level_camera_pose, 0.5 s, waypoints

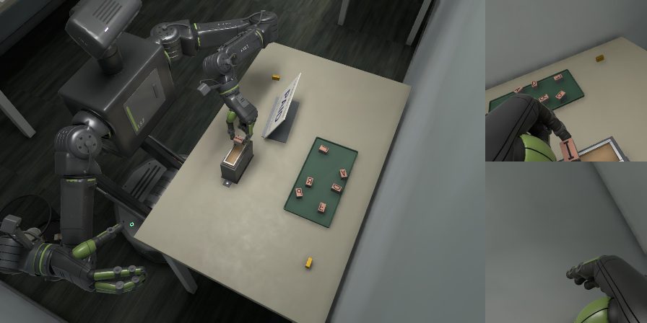R -244 711 236, 84 24 49, 53 -17 -83, 96, tips 15 -12 123, 21 106 124, 4 106 125, -13 107 122, -28 104 102. L -39 927 647, -17 93 -33, -88 1 47, 12, tips 15 -29 124, 15 -67 125, 6 -45 62, -10 -43 56, -22 -42 51. Base. Camera 1079, -2 85 52, 100 3 0
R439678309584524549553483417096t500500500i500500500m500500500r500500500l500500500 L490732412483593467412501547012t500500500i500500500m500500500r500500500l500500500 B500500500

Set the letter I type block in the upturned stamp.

L489734412483593467412500547000t501487496i501512497 B500501500
